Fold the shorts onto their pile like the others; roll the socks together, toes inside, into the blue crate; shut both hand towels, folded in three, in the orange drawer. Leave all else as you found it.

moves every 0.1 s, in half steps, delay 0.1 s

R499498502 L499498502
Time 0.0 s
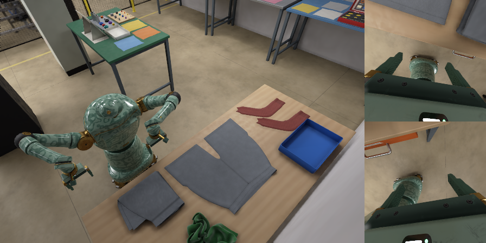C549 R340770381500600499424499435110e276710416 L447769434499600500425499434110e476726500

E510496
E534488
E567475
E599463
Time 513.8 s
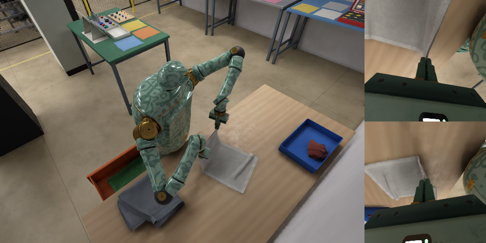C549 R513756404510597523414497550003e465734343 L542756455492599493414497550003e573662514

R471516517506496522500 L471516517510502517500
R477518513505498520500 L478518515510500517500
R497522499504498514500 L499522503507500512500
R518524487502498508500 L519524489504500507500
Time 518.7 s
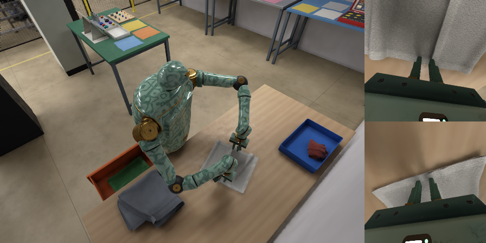C549 R544791384496600507421493561021e478750362 L575791437494600503414493550020e580702498

R524488486493518495500 L523488484495500491500
R523486487495522496503 L522486485497500495504
R517486490496528498500 L517486490
R516486491497532499505 L516486491499500498500
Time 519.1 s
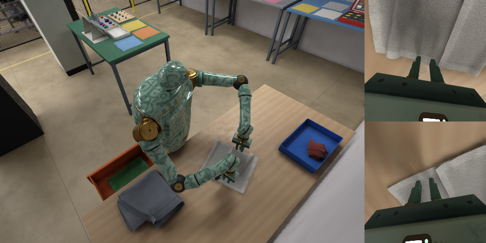C549 R550789381501600502431499573024e481749363 L580789434499600500413499550024e580700497

R516486491500534500500 L513486490
R514486492500536500503 L513486490500500500505
R512486493500536500500 L512486493
R512486493500534500500 L512486493
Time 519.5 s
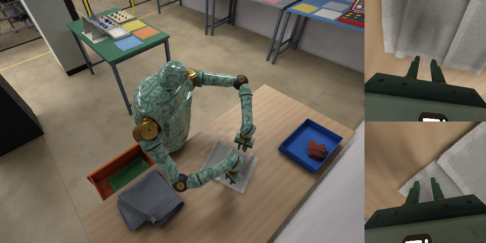C549 R553786379501600501453499588029e484746362 L583786431500600500413500550029e580699496

R510486494498534501500 L511486491
R510484494498536501505 L511486491500500500505
R509486492500536500500 L510486494
R510486494500534500500 L509486495
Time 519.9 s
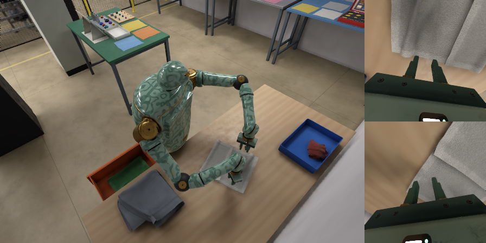C549 R555783378500600501478499598034e486743362 L586783430500600500413500550034e580698495

R510488494500534500500 L510488494
R510488494499534498505e509494504 L510490494502500499505
R508490493498536501500 L509490495
R508492493498536501500 L508490493499500498500
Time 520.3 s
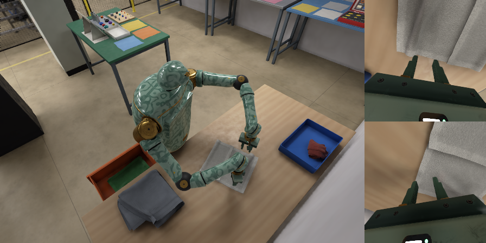C549 R558781376501600501504499600039e488741361 L588781428500600501413499550039e579697494

R509494495500534500500 L508494493
R509494495500534500503 L509496495500500500503
R509496495500536500500 L509496495
R509498495499536498500 L508496493
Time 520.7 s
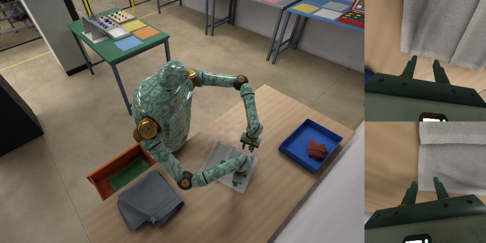C549 R560780375500600501530500595042e490738362 L590780427500600500413500550042e579697493

R507498496499536498500 L508498493
R507498496500536500500 L509500495
R509498495500536500500 L509500495
R509500495500536500500 L507500496
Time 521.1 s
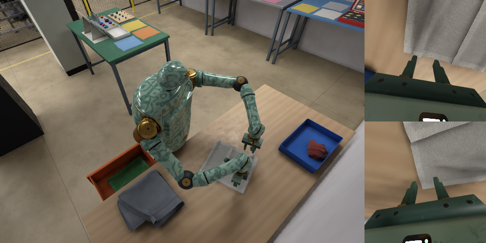C549 R562780374500600500555500584042e492737362 L592780426500600500413500550042e579698492

R507500496500536500500 L507500496
R507498496500536500500 L507500496
R509498495499536498500 L506498494
R507500496499536498500 L509498495
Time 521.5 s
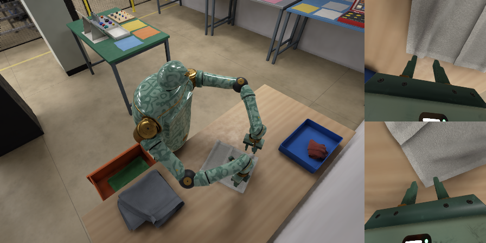C549 R564780373500600500576500565042e493735362 L594780425500600500413500550042e578699491

R507500496500536500500 L509500495
R507500496500536500500 L507502496
R507500496500536500500 L506502494
R506502494500536500500 L504500495
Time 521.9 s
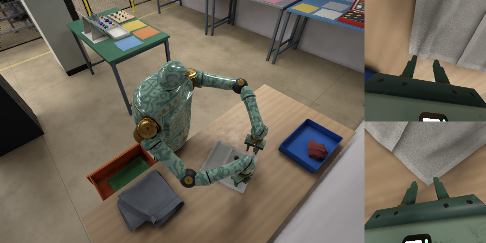C549 R565780372500600500591500543042e494734362 L595780424500600500413500550042e578700489

R506502494500536500500 L505500497
R507500496499536498500 L507502496
R506500499499536498500 L507502496
R505502497500536500500 L507502496
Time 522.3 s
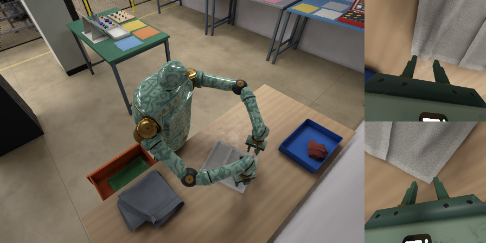C549 R567780371500600500599500516042e495733363 L597781422500600500413500550042e577701488

R505504497500536500500 L505504497
R505504497500536500500 L505504497
R505504497500536500500e505504509 L504504495
R505504497500536500500 L504504495
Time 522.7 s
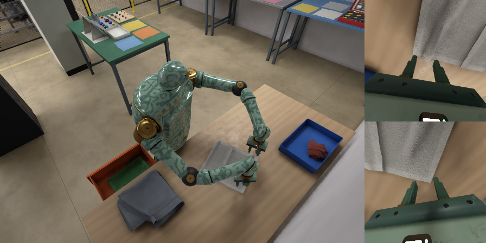C549 R568782370500600500599500489042e497733364 L598781422500600500413500550042e577702486

R505506497499536498500 L503506498
R505506497499536498500 L505506497
R503506498500532500500 L505506497
R503506498500526500500 L503506498
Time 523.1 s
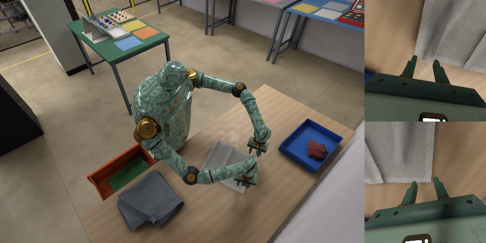C549 R569783369500600500593500463042e497733365 L599783421500600500413500550042e576703485

R501504497500520500500 L502504499
R499502498500514500500 L500502500
R500500500500508500500
hold
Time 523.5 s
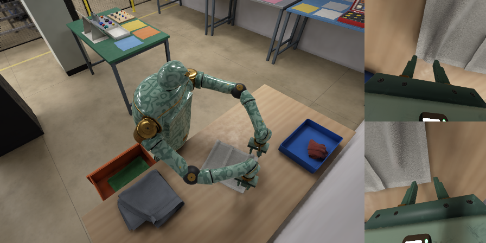C549 R570784369500600500587500450042e498733366 L600784420500600500413500550042e576704484

hold
hold
R497500499 L501502497
R499504498 L504504495500500500503
R502508499501502502500 L508506493501500502500
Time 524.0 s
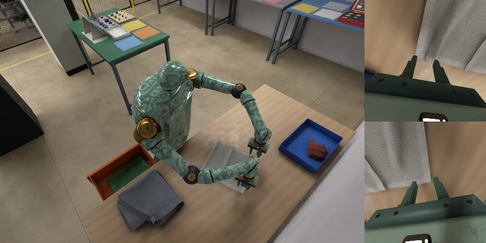C549 R570784369500600500586500450042e498733366 L600784420500600500413500550042e576705484

R502508499501504502500 L511508491
R502510499501504502500 L513512490501500502500
R502514499 L511514491501500502500
R502516499501502502500 L509516492501500502500
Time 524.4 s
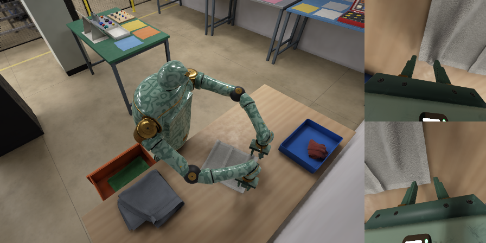C549 R570786368499600501585502448042e499733367 L602786418498600501413498550045e573708480

R500516500501504502500 L506516494501500502503
R500518500 L502516496
R500518500 L502518499
R500518500 L502518499
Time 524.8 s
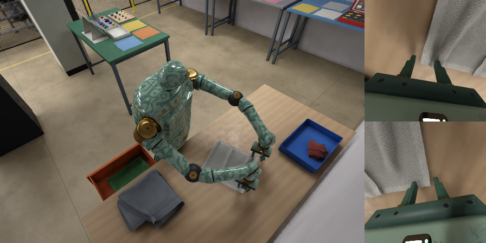C549 R571790368498600502584503446042e500734369 L604790417497600502414497550048e570712475

R500516500 L502516499
R500514500 L500512500
R500508500 L500506500
R500504500 L500504500
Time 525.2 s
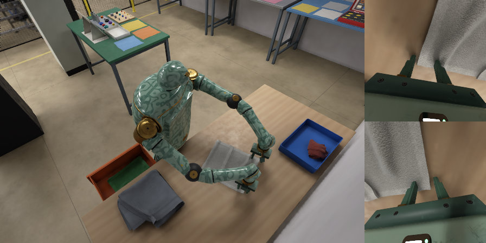C549 R571794368498600502584503446042e500735370 L604794417497600502414497550048e568715473

hold
hold
R498502501500500500496 L498504501500500500494
R497502502500500500491 L497504502500500500489
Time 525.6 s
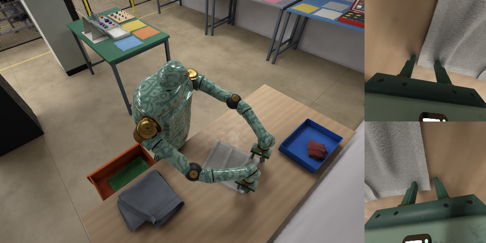C549 R571794368498600502584503446042e501734371 L604794417497600502414497550048e568716473

hold
R497504499500500500495 L498504504499500498494
R496504500
R497504502500500500495 L497506502500500500495
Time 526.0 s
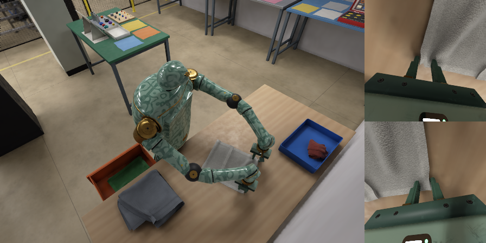C549 R571794368497600502584503446028e500735370 L604794417497600502414497550030e569715474

R497504502 L497504502
R496504500500500500495 L497506502500500500495
R494504501 L495506503
R496504500498500501496 L495506503499500498494
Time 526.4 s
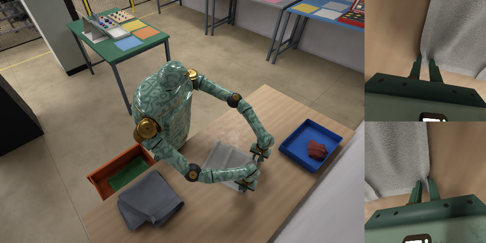C549 R570794369498600502584503447018e500735370 L603794417497600502414496550020e570715475

R497504502 L496506505
R497506502500500500495 L496506505500500500495
R495506503
R495506503500500500497 L495506503502500499496
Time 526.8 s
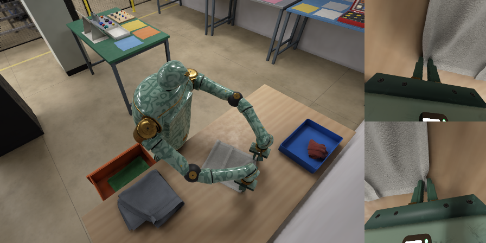C549 R570794369498600501584503446010e499736369 L603793418497600501414497550011e571714477

R495506503
R494508501 L498508504
R496510500 L499508505e503496501
R497508502500500500495 L499508505
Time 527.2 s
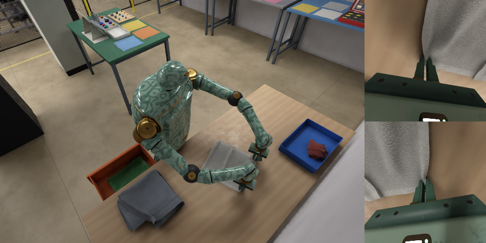C549 R569794369498600501584502447005e498736369 L602793418498600501414498550007e571714477

hold
L498508504501500502500
R497508499501500502500
hold
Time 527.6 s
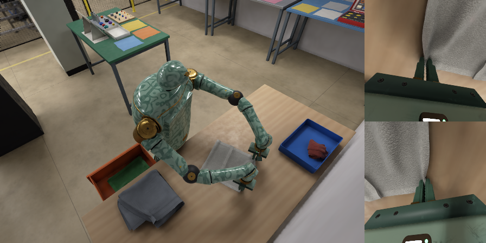C549 R569794369498600501584502447003e498736369 L601793418498600501414497550007e571713477

hold
R497496502500500500500 L498496504500500500500
R493482504499500498500 L497482506499500498500
R491464508498500497500 L493464508498500497500
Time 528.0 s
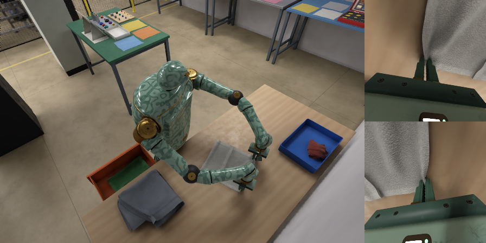C549 R568794370498600501584503447003e498736368 L601793418497600501414497550007e572712478

R488448511498498497500 L487448510498500497500
R480440514497498495500 L479436512497500495500
R474438519496500493500 L473434518496500493500e520434544
R466438522495500491500 L465434523495500491500
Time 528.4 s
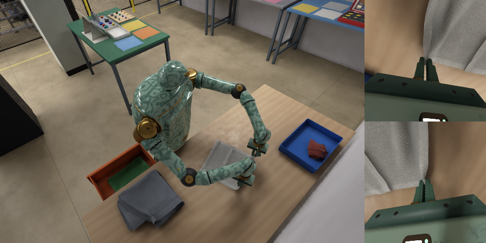C549 R566784372501600499585499447003e494736363 L599783420501600499414501550007e576703485

R459442526495498491500 L456438528495500491500
R454454529495498491500 L452450532495500491500
R451468531495500491500 L448462534495500491500
R446478534495500491500 L442474536495500491500
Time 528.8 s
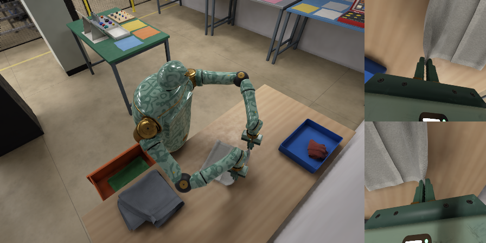C549 R558772377508600495585490448003e488734356 L590770426508600495414509550007e579690496

R440486537495498491500 L439482538494500490500
R440492537494498490500 L437490539494500490500
R442498536494500490500 L437498539494500490500
R444514535495500491500e468520493 L440512537495500491500e498486513
